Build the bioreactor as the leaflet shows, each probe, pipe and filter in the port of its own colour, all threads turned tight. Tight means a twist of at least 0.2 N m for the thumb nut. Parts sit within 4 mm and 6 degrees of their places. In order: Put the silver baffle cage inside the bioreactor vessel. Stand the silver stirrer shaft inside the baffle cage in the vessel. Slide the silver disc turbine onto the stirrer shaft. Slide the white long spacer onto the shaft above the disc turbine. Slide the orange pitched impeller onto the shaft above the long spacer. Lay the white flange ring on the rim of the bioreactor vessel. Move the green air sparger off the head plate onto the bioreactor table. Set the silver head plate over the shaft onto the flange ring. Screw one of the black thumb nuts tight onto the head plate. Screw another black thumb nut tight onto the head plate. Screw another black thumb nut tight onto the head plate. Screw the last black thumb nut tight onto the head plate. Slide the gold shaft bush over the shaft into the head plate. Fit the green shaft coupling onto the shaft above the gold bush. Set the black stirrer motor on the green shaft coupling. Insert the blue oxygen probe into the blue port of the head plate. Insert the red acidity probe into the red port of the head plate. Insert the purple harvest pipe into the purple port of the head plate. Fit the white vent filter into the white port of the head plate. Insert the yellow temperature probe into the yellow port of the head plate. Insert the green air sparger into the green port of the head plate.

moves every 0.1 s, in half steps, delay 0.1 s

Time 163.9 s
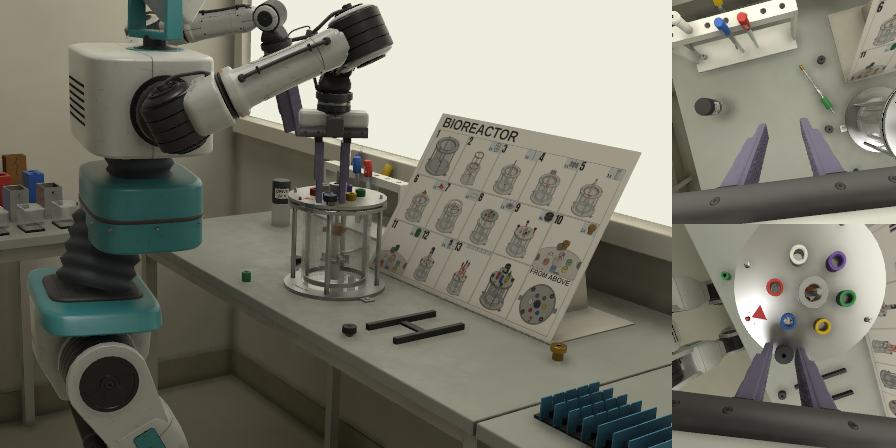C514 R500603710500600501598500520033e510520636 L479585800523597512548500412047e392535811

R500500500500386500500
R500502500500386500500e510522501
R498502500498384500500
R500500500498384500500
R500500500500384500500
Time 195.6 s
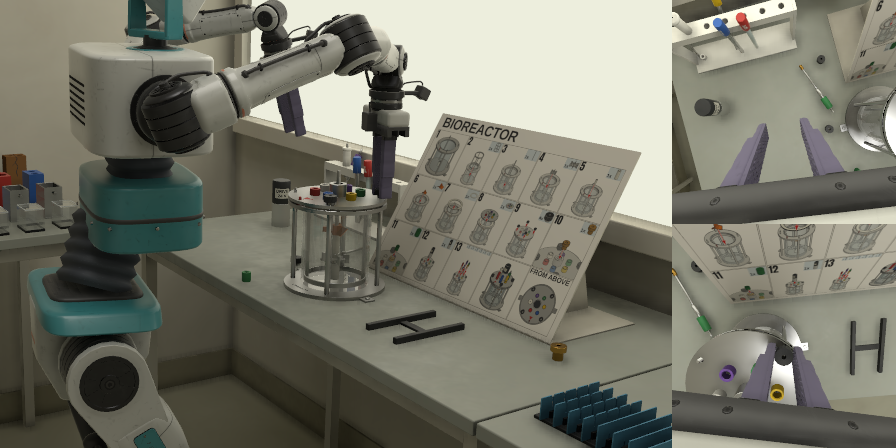C514 R526603728500600500525500403025e506525656 L479585800523597512547500412047e392535811

R498498500500616500500
R498498500500616500500
R498498500500616500500
R498498500500616500500
R498498500500614500500
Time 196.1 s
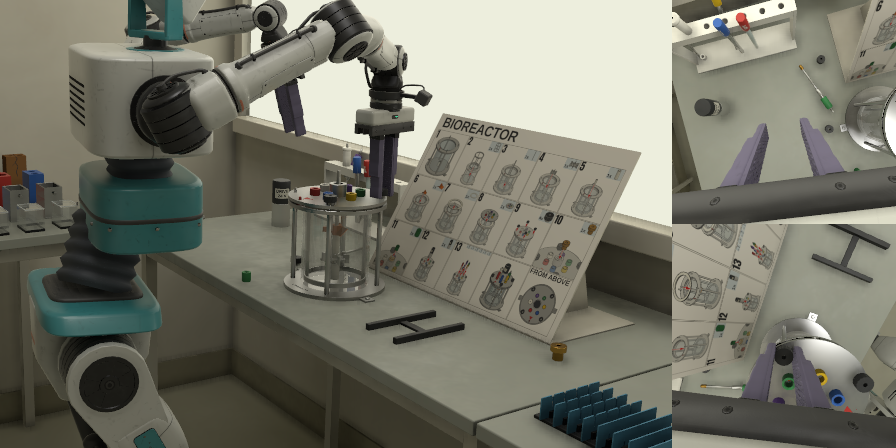C514 R526604728500600500425500434025e502519658 L479585800523597512547500412047e392535811

R498498500500588500500
R498498500500542500500
hold
hold
R498498500500500500510
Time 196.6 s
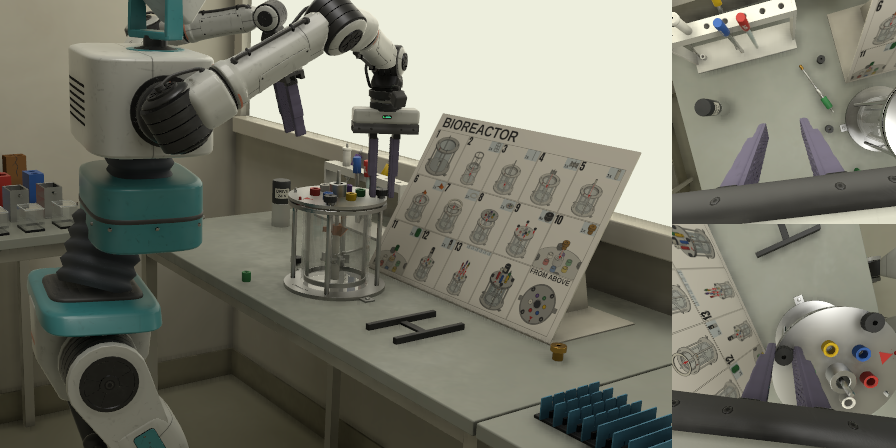C514 R526604728500600500400500491025e499517660 L479585800523597512547500412047e392535811

R498498500500500500508
hold
hold
R500498500
hold
R502502500500494500500
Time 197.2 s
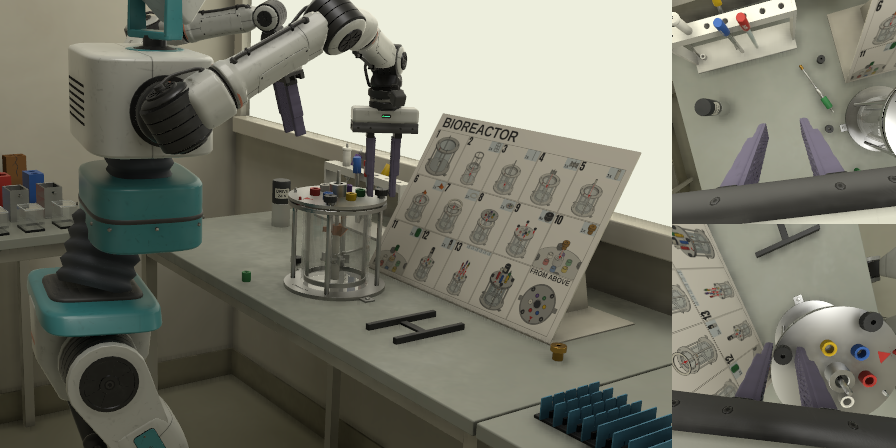C514 R525603728500600500400500491033e499517660 L479585800523597512547500412047e392535811

R500502500500466500500
R500500500500432500500
R500500500500406500500
R502500500500392500500e511514493
R500500500500386500500
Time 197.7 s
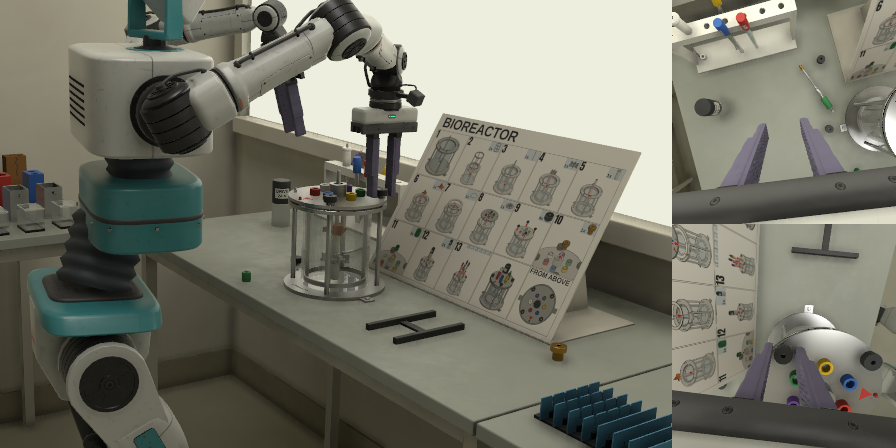C514 R525603728500600500421500439033e502519658 L479585800523597512547500412047e392535811

R500500500500384500500
R500500498500384500500
R500500500500384500500
R500500500500384500500
R500500500500384500500
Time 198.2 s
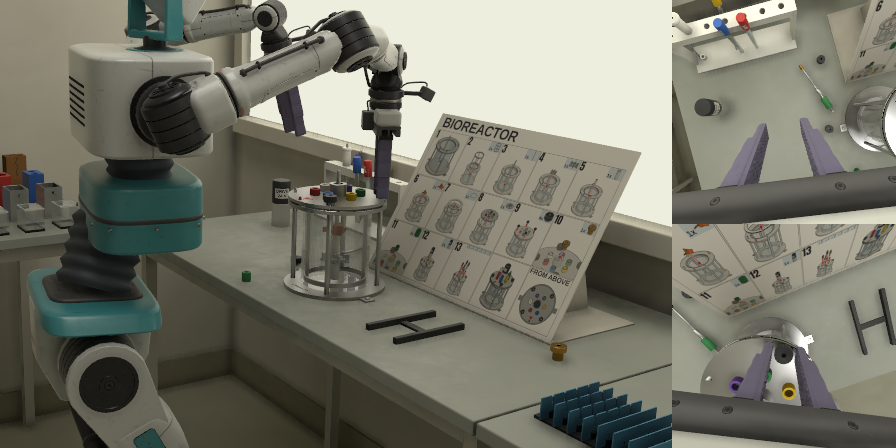C514 R525603728500600500520500402033e505524656 L479585800523597512547500412047e392535811

R500500500500384500500e506510497
R500500500500384500500
R500500500500384500500
R500502500500384500500
R500500500500384500500
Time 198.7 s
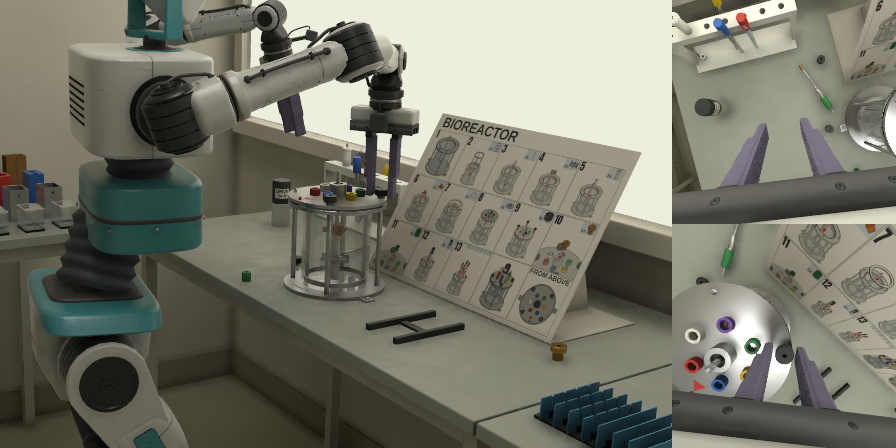C514 R526603728500600500597500474033e508528655 L479585800523597512547500412047e392535811

R500500500500384500500
R500500500500384500500
R500500500500384500500
R500500500500384500500e504508504
R500500500498386500500
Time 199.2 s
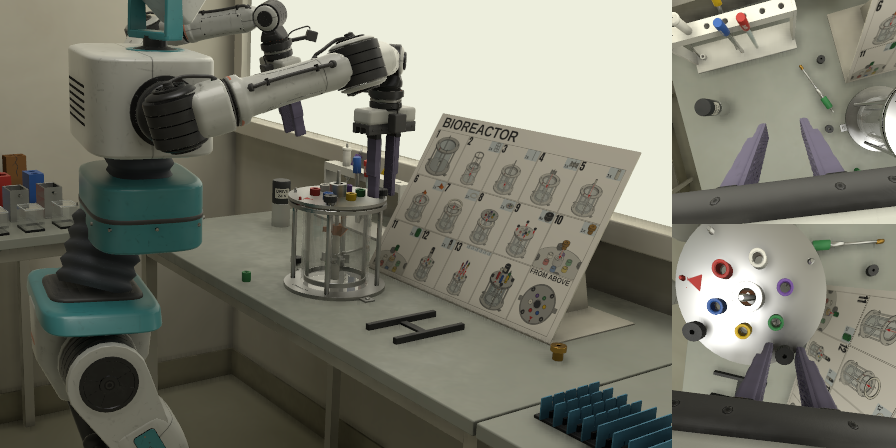C514 R526603728500600501566499575033e510533654 L479585800523597512547500412047e392535811

R500502500498386500500
R500502500500384500500
R500500500500384500500
R500500500500392500500
R500500500500432500500
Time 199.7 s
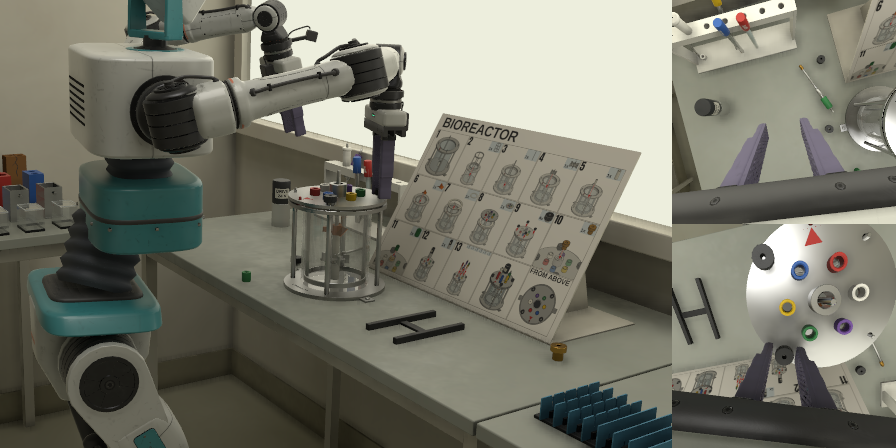C514 R525603728500600500464500593033e511536654 L479585800523597512547500412047e392535811

hold
hold
hold
R500500502500500500467
hold
hold
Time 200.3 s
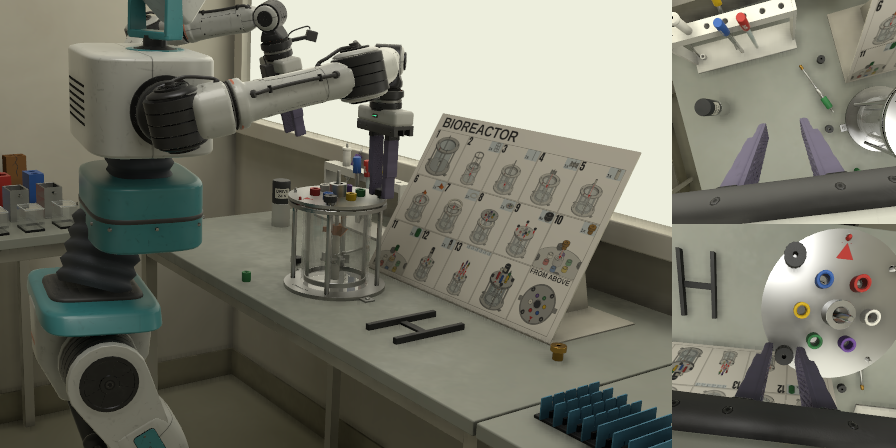C514 R526603728500600500446500584033e511537654 L479585800523597512547500412047e392535811

hold
hold
hold
R498500500500518500500
R498500500500552500500
R498500500500582500500e496486502
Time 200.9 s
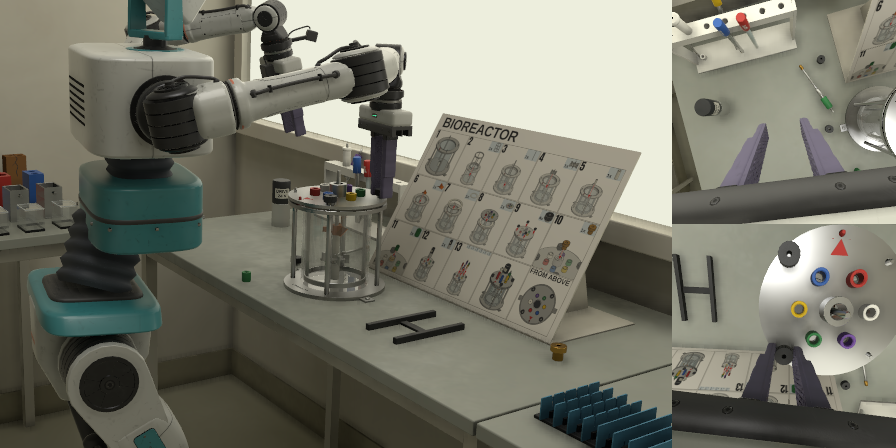C514 R526603728500600500456500590025e511537654 L479585800523597512547500412047e392535811

R500500500500602500500
R500500500500612500500
R500500500500616500500
R498500500500616500500
R498500500500616500500e494484501
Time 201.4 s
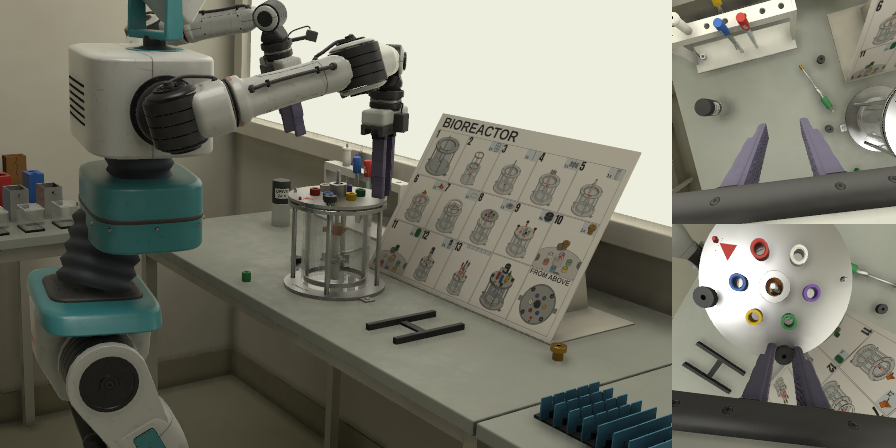C514 R526603728500600500552500585025e510534654 L479585800523597512547500412047e392535811

R498500500500616500500
R500500500500616500500
R498500500502616500500
R498500500500616500500
R498500500500616500500e492480503
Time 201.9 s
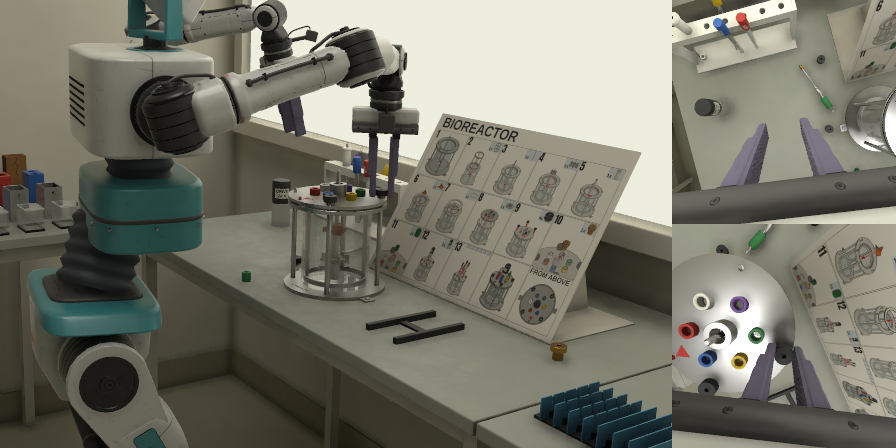C514 R526603728500600500600500491025e508530655 L479585800523597512547500412047e392535811

R498498500500616500500
R498498500500616500500
R498498500500616500500
R498498500500616500500
R498498500500616500500
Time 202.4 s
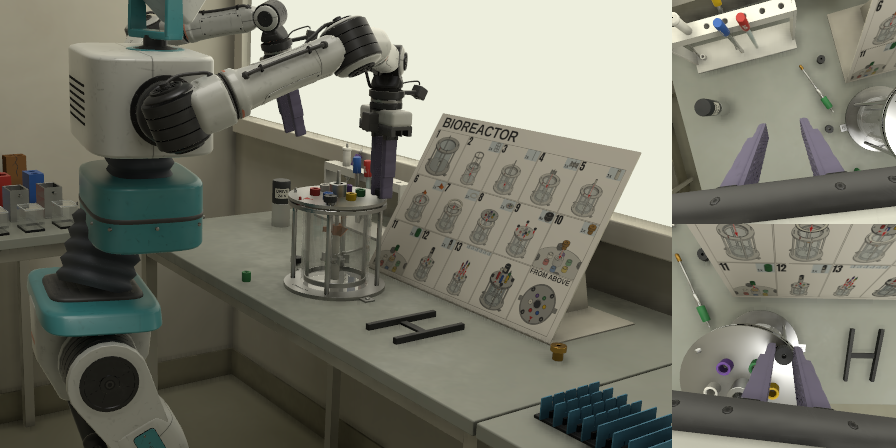C514 R526603728500600500536500407025e506526656 L479585800523597512547500412047e392535811

R498498500500616500500e485478508
R498498500500616500500
R498498500500616500500
R498498500500616500500
R498498500500616500500
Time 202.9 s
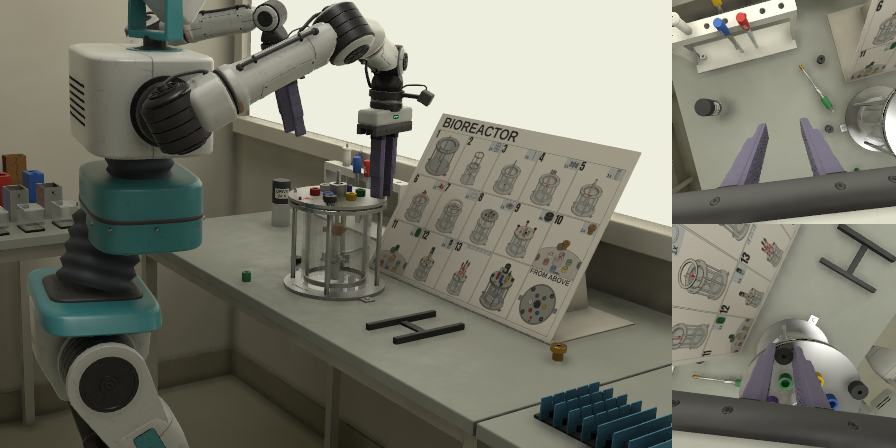C514 R526604728500600500433500426025e503521658 L479585800523597512547500412047e392535811

R498498500500616500500
R498498500500588500500
R498498500500542500500
hold
hold
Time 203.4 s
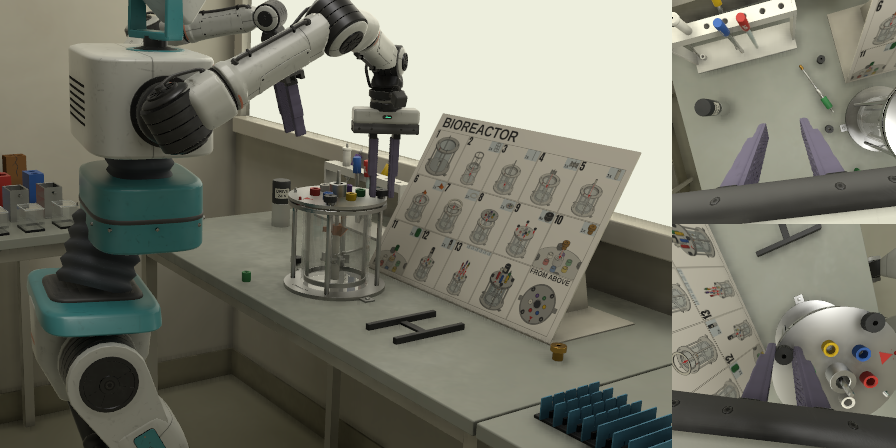C514 R526604728500600500400500491025e500517659 L479585800523597512547500412047e392535811

R498498500500500500510
R498498500500498500508
R498498500500498500500
hold
R502500498500492500500
R502500498500454500500
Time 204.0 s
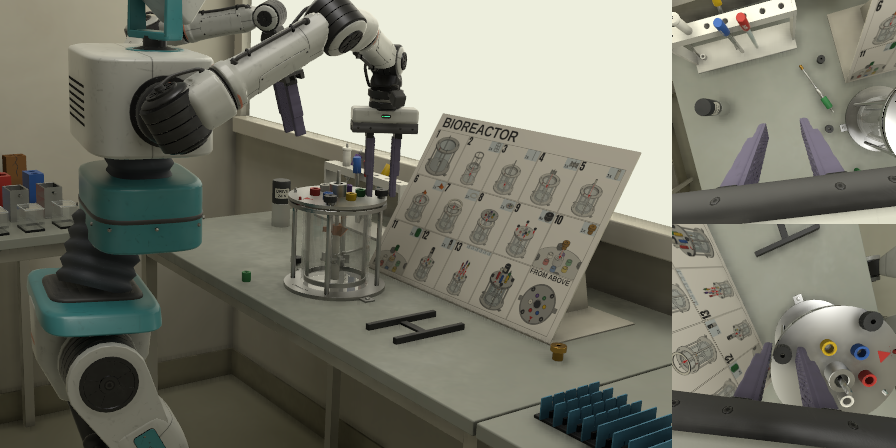C514 R525603728500600500400500491035e500517659 L479585800523597512547500412047e392535811

R502500500500414500500
R500500500500392500500e513514495
R500500500500386500500
R500500500500386500500
R500500500500384500500
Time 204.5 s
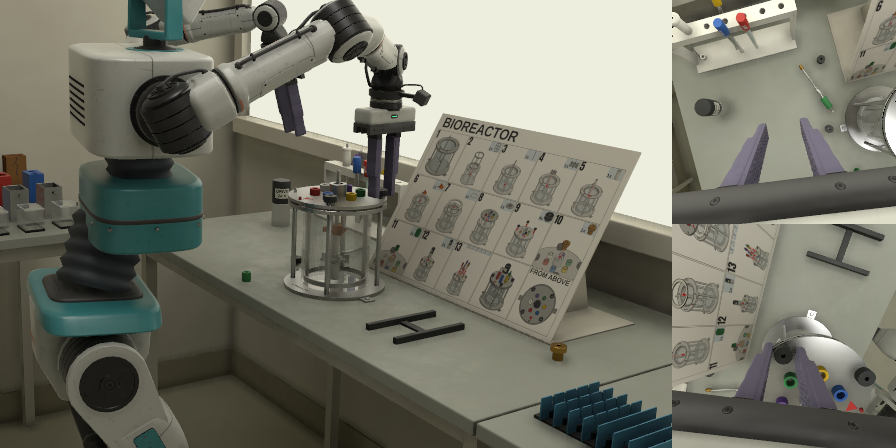C514 R525603728500600500435500424033e503520658 L479585800523597512547500412047e392535811

R500502500500384500500
R500500500500384500500
R500500500500384500500
R500500500500384500500
R500500500500384500500e506510497
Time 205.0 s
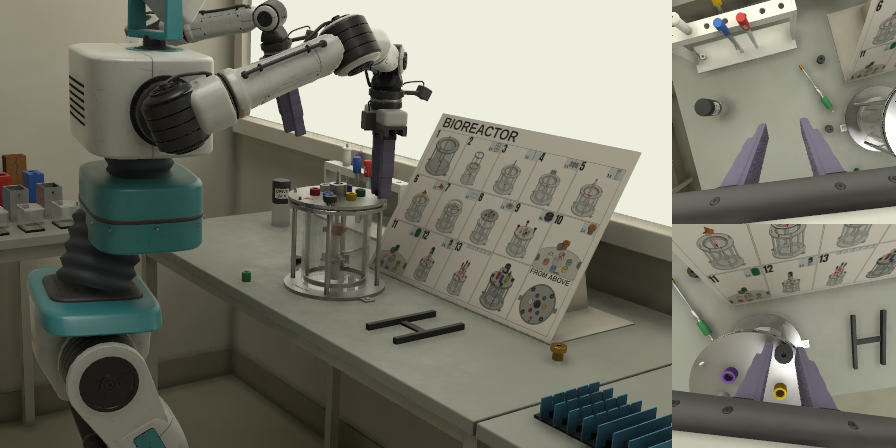C514 R525603728500600500540500408033e506526656 L479585800523597512547500412047e392535811

R500500500500384500500
R500500500500384500500
R500502500500386500500
R500502500500386500500
R500500500500384500500
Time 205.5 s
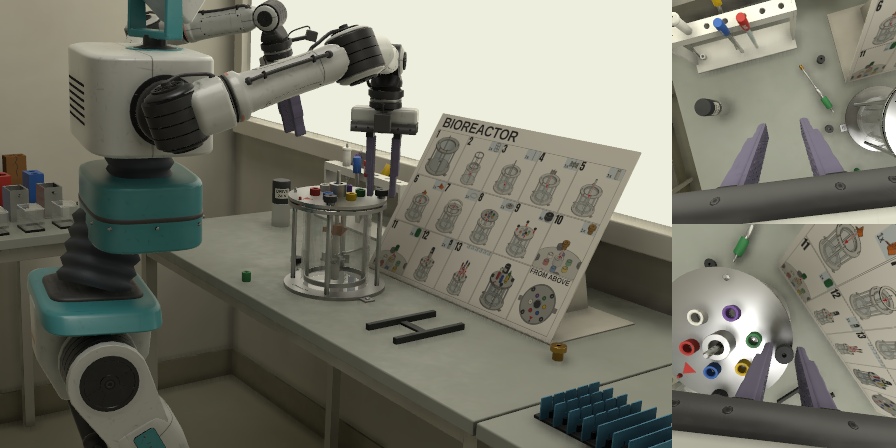C514 R525603728500600500600500494033e508530655 L479585800523597512547500412047e392535811

R500500500500384500500
R500500500500384502500e502508500
R500500500500384502500
R500500502500384500500
R500500500500384500500
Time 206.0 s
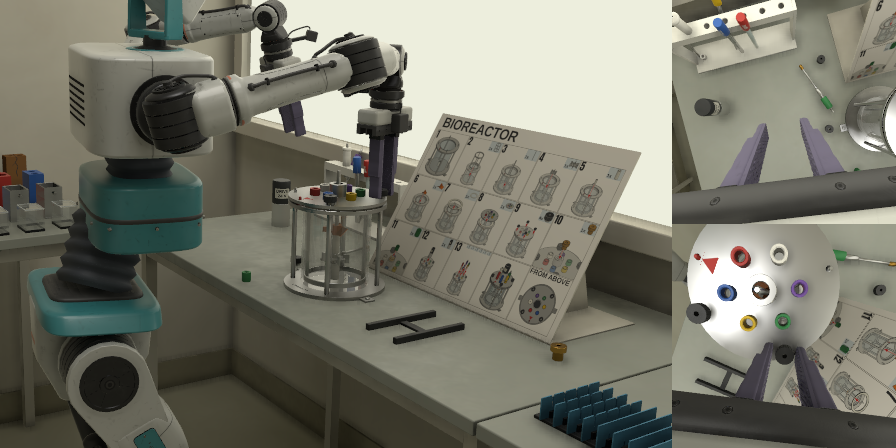C514 R525603728500600500550500587033e510533654 L479585800523597512547500412047e392535811

R500500500500384500500
R500500500500384500500
R500500500500392500500
R500500500500434500500
R500500500500478500500
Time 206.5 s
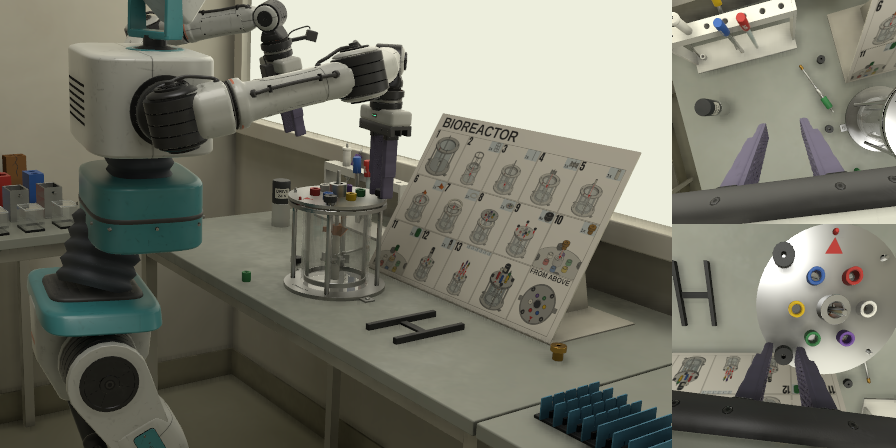C514 R525603728500600500446500584033e511537654 L479585800523597512547500412047e392535811

hold
hold
R500500500500500500467
hold
hold
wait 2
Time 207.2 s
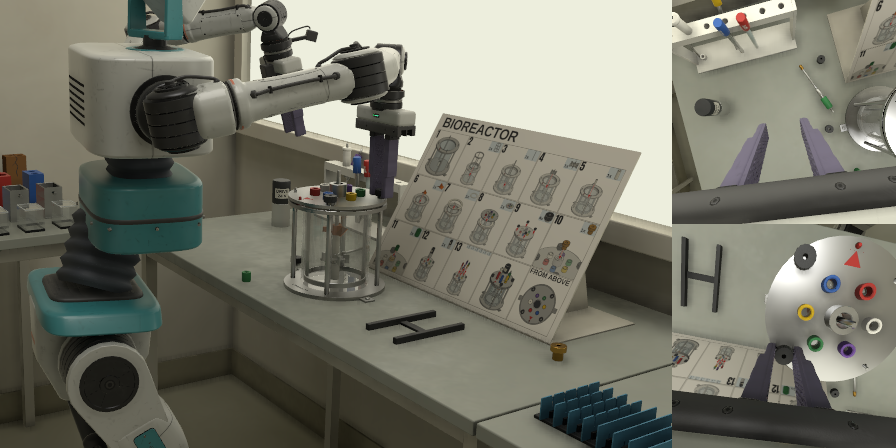C514 R526603728499600500438499579025e511537654 L479585800523597512547500412047e392535811

hold
R500500500500508500500
R500500500500546500500
R500500500500586500500e496484502
R500500500498608500500
R500500500498614500500
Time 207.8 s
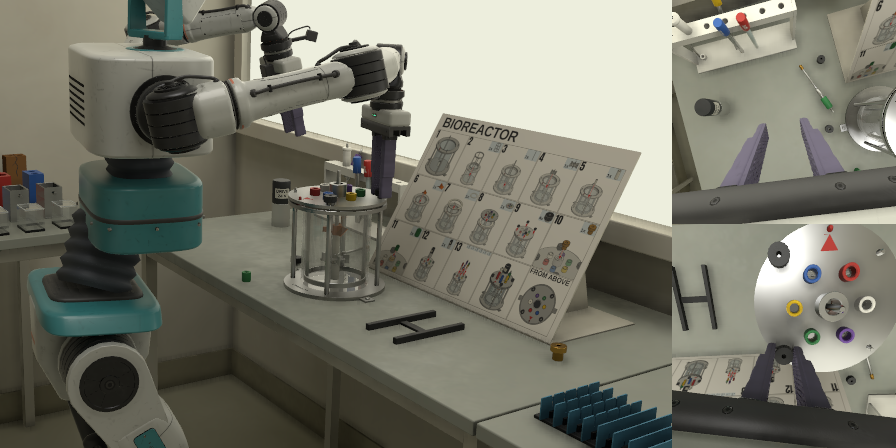C514 R526603728500600500468499595025e510536654 L479585800523597512547500412047e392535811

R500500500500616500500 L500500500
R500500500500616500500
R500500500500616500500
R500500498500616500500
R500500498500616500500
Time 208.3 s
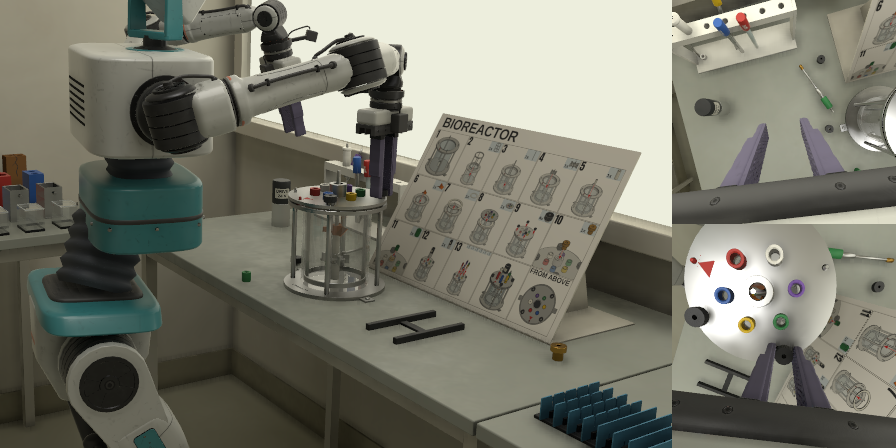C514 R526603728500600500570500571025e510533654 L479585800523597512547500412047e392535811

R500500498500616500500e494482503
R500500498500616500500
R498500498500616500500
R498500498500616500500
R498500498500616500500
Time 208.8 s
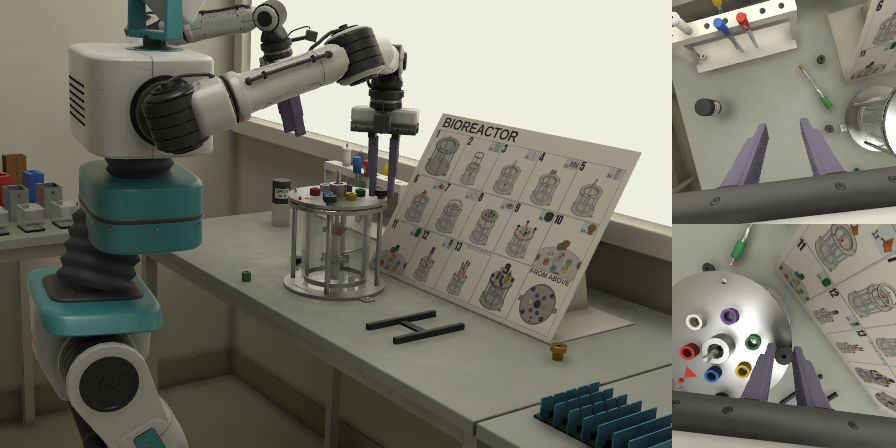C514 R526603728500600500595500469025e508529655 L479585800523597512547500412047e392535811

R498500498500616500500e489480507
R498500498500616500500
R498500498500616500500
R498500500500614500500
R498500500500614500500
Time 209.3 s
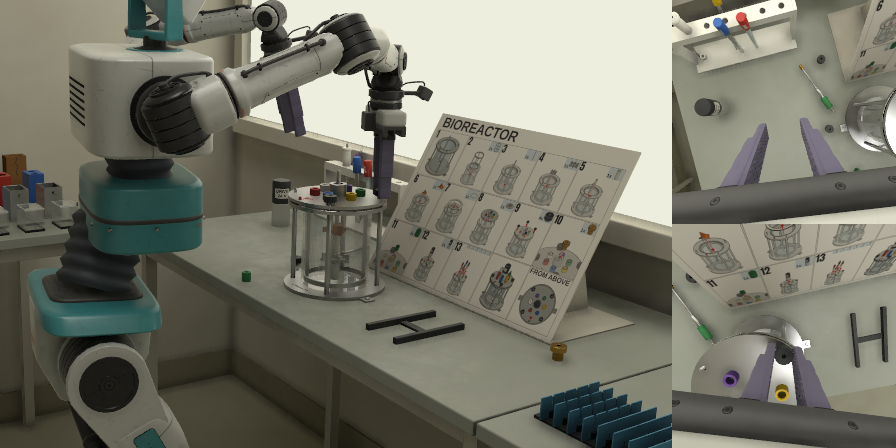C514 R526603728500600500514500401025e505524656 L479585800523597512547500412047e392535811

R498500500500616500500
R498500500500616500500e485478508
R498500500500616500500
R498502500500616500500
R498500500500608500500
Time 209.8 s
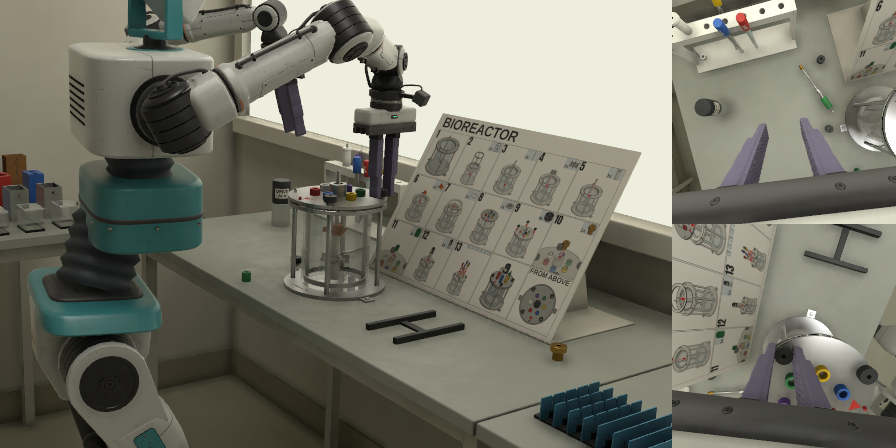C514 R526603728500600500418500443025e502519658 L479585800523597512547500412047e392535811

R498500500500566500500
R498500500500522500500
R498500500500504500500
hold
hold
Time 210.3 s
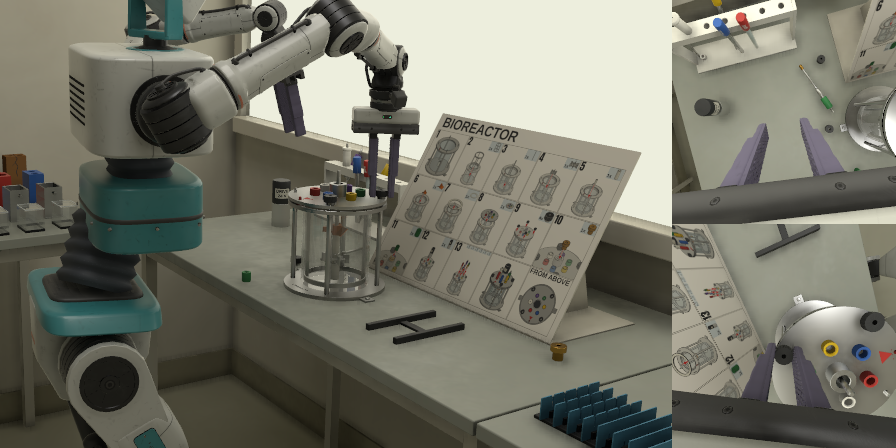C514 R526603728500600500400500492025e500517660 L479585800523597512547500412047e392535811

R498500500500498500510
R498500500500498500508
hold
R500500500
R502500500500496500500
R502500500500476500500
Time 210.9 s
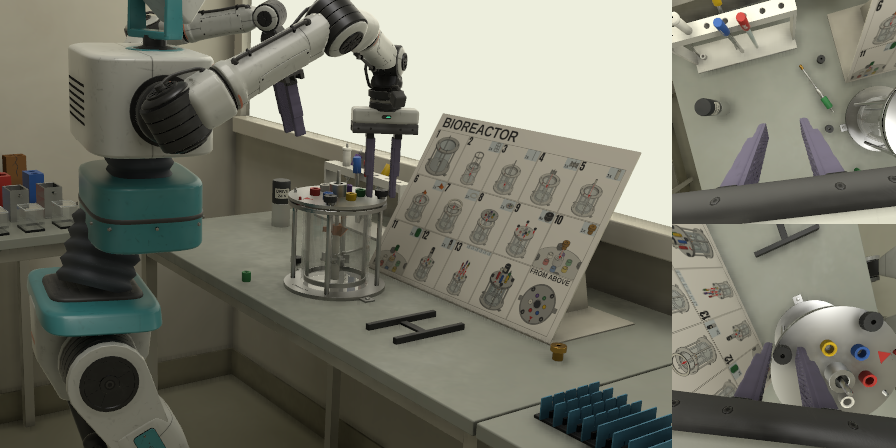C514 R525604728500600500400500491033e500517659 L479585800523597512547500412047e392535811

R502500500500452500500
R500500500500422500500
R500500500500398500500
R500500500500388500500
R502500500500386500500
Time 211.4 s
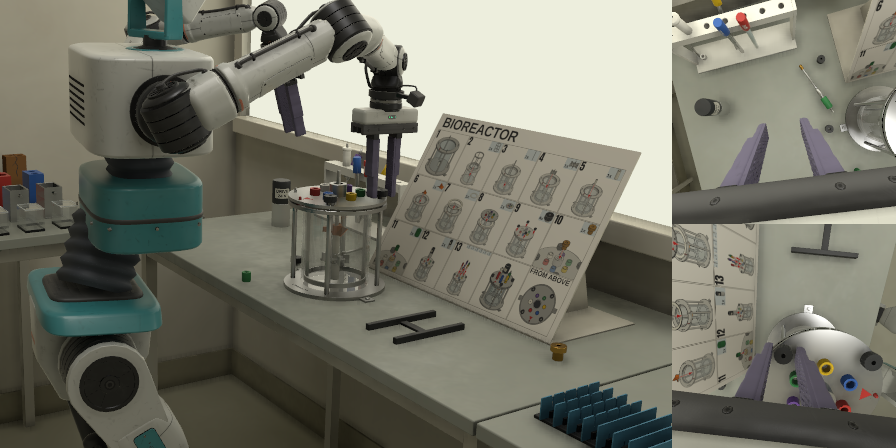C514 R525604728500600500421500439033e503520658 L479585800523597512547500412047e392535811

R500502500500386500500e509512493
R500500500500386500500
R500500500500386500500
R500500500500386500500
R500500500500386500500
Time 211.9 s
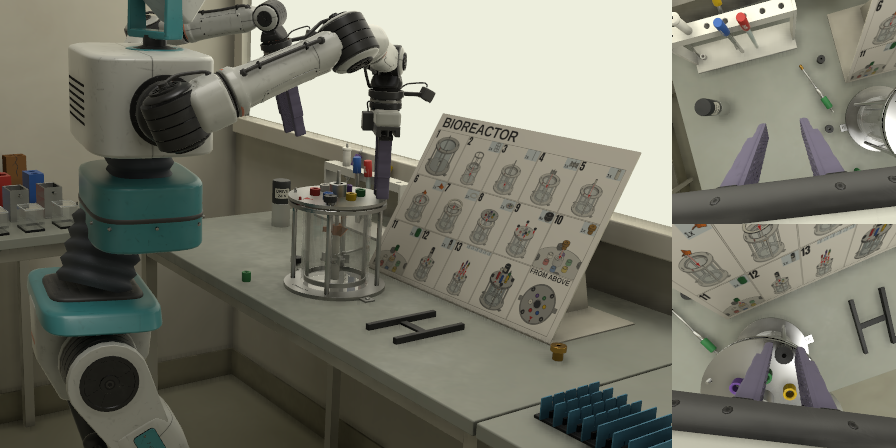C514 R526604728500600500518500402033e506525656 L479585800523597512547500412047e392535811

R500500500500386500500
R500500500500386500500
R500500500500386500500
R500502500500386502500e504512498
R500502500500386502500
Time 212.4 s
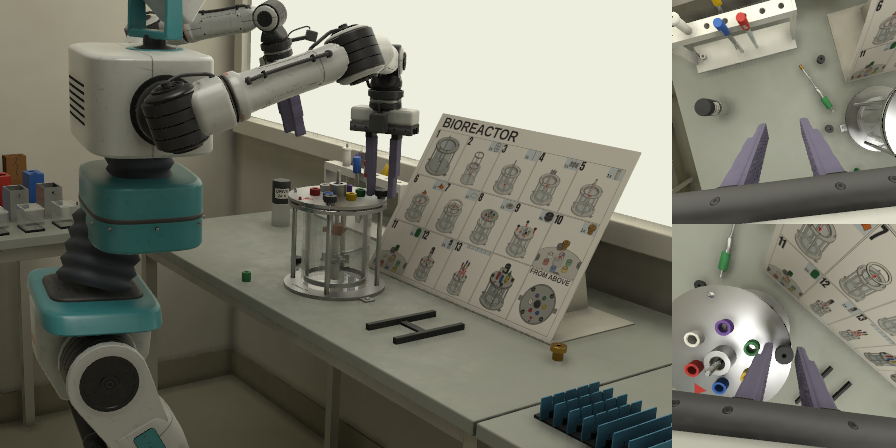C514 R526603728500600500596500471033e508529655 L479585800523597512547500412047e392535811

R500500500500386500500
R500500500500386500500
R500500500500386500500
R500500500500386500500
R500500500500386500500
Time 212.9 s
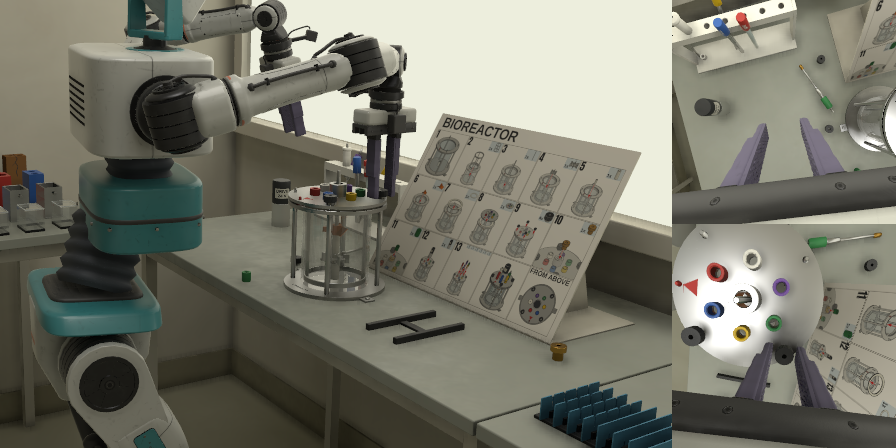C514 R526604728500600500570500571033e510533654 L479585800523597512547500412047e392535811

R500500500500386500500
R500500500500386500500e502506500
R500500500500386500500
R500500500500386500500
R500500500498394500500
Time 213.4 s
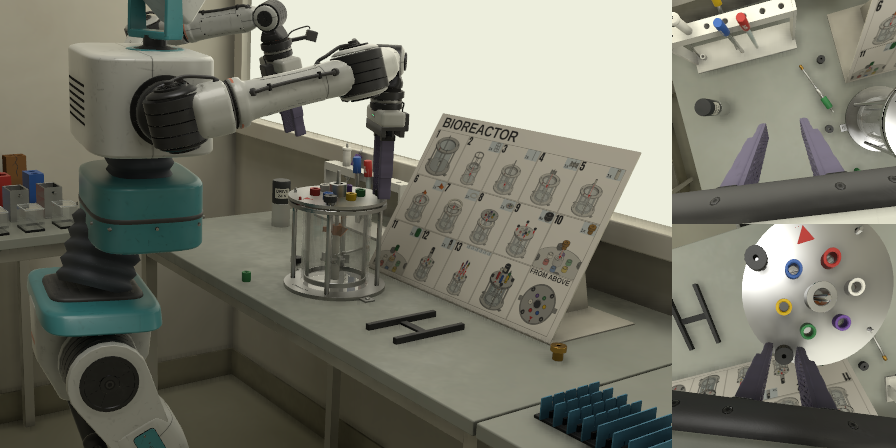C514 R526604728500600500469500595033e511536654 L479585800523597512547500412047e392535811

R500500500498434500500
R498500500500478500500
R500500500
hold
R500500500500500500467
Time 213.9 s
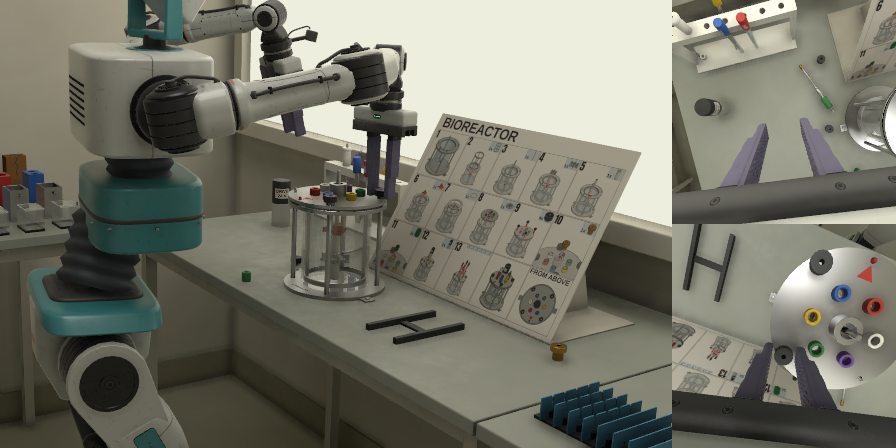C514 R525604728500600500426500568033e511538654 L479585800523597512547500412047e392535811

hold
hold
hold
R500500500500508500500
R500500500500546500500
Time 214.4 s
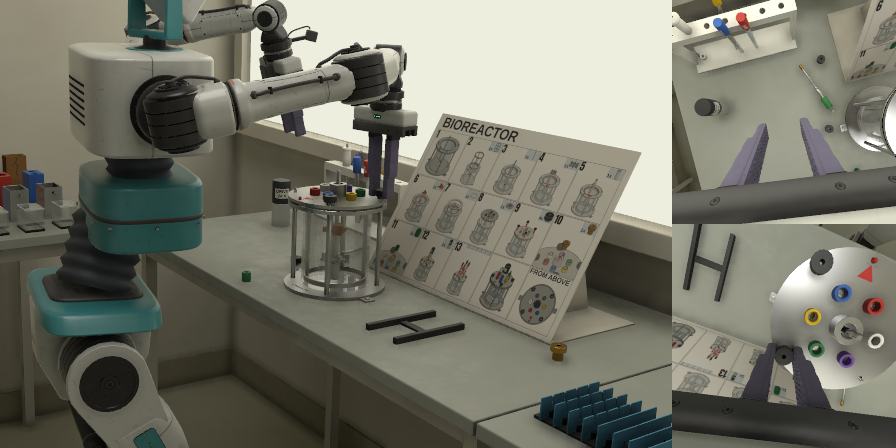C514 R526604728500600500426500568025e511538654 L479585800523597512547500412047e392535811

R500500500500586500500
R500500500500606500500e496486502
R500500500500614500500
R500500500500616500500
R500500500500616500500
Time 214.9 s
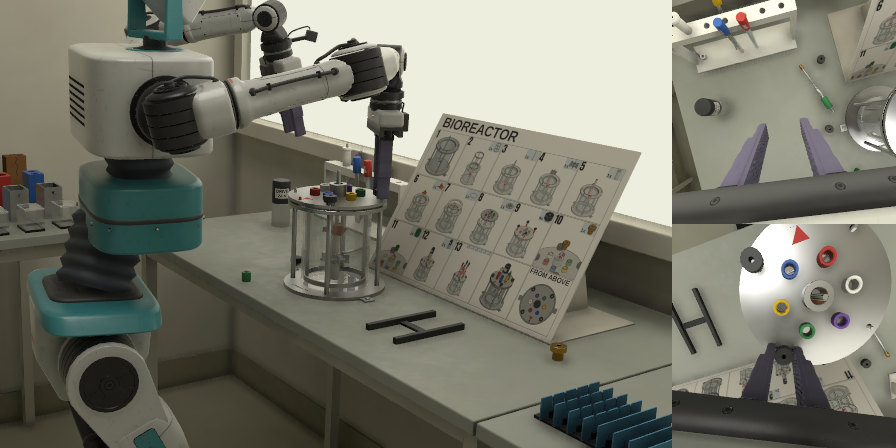C514 R525604728500600500495500600025e510535654 L479585800523597512547500412047e392535811

R500500500500616500500
R500500498500616500500
R500500498500616500500e494480499
R500500498500616500500
R500500498500616500500
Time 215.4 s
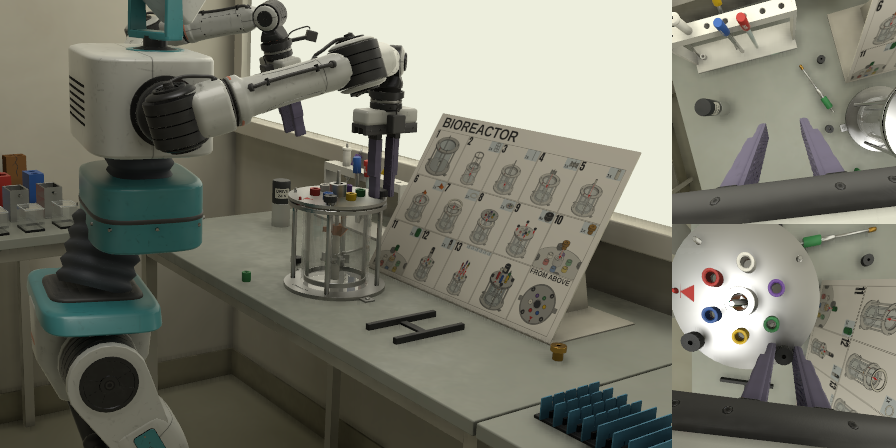C514 R526604728500600500587500549025e509532654 L479585800523597512547500412047e392535811

R500500498500616500500
R498500498500616500500
R498500498500616500500
R498500498500616500500
R498500498500616500500e489478507
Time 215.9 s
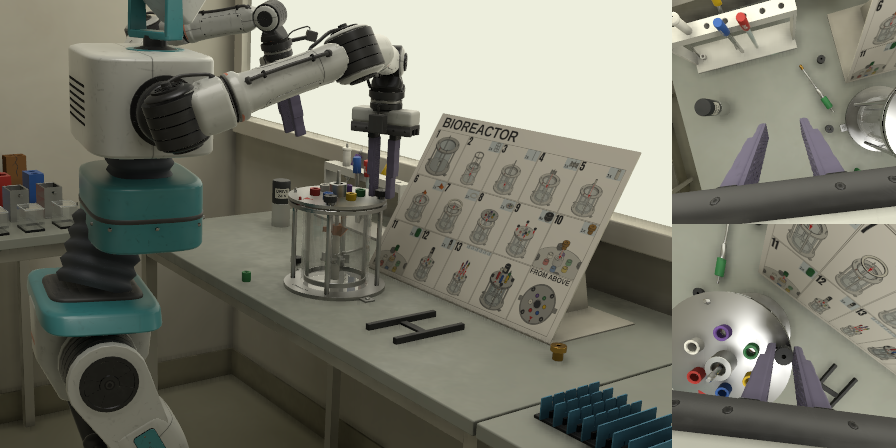C514 R526604728500600501583500444025e508528655 L479585800523597512547500412047e392535811

R498500498500616500500
R498498498500616500500
R498498498500616500500
R500498500500618500500
R502500498500618500500
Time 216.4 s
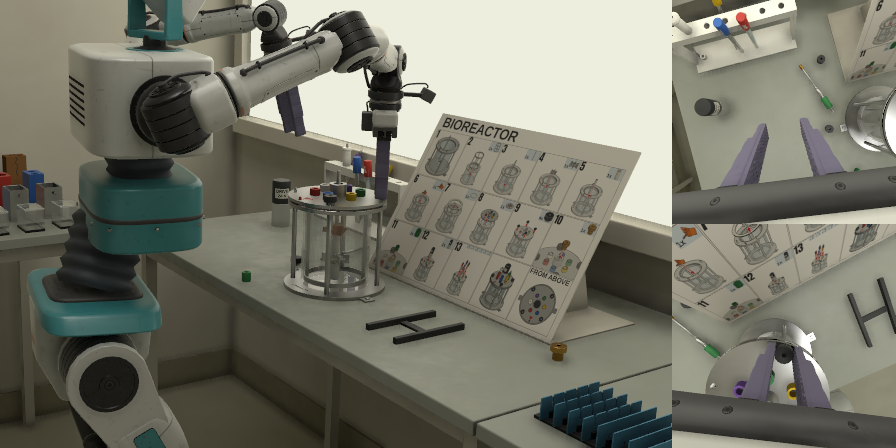C514 R525604728500600500488500401025e505523656 L479585800523597512547500412047e392535811

R500500498500618500500
R498500500500618500500
R500500498500610500500e483480512
R500500498500568500500
R498498500500524502500
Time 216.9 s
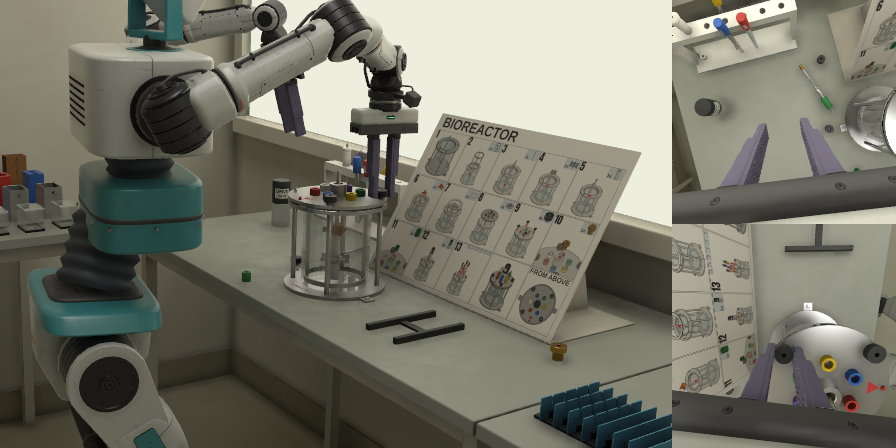C514 R526604728501600500406501465025e501519659 L479585800523597512547500412047e392535811

hold
R498498500500502500500
hold
hold
R498498500500518500500
R498498500500534500500
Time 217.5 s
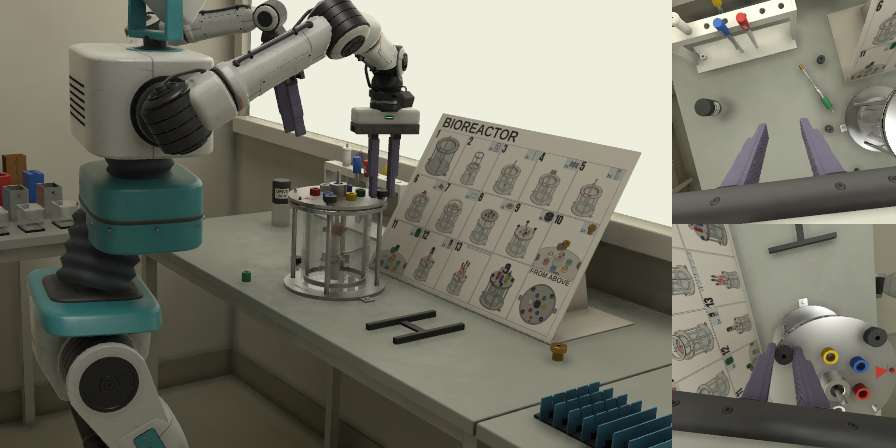C514 R526604728500600500403500476025e501518659 L479585800523597512547500412047e392535811

R500498498500526500500
hold
hold
R498500500500502500510
hold
hold
